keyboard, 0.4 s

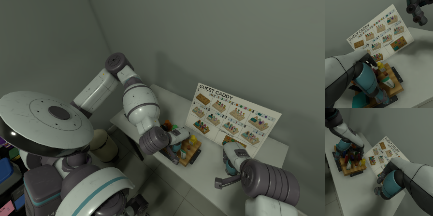R 177 604 208, 1 100 1, 10 -1 99, 4, tips 21 41 153, 24 76 155, 9 54 93. L 6 687 341, 3 100 3, -67 4 -74, 75, tips 22 7 153, 21 -123 155, 9 -54 93. Camera 1634, -10 74 66, 99 13 0

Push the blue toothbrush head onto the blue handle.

R> x1 L> a58 r1 w72 e16 x24 thumb -1 -14 0 index 0 14 0
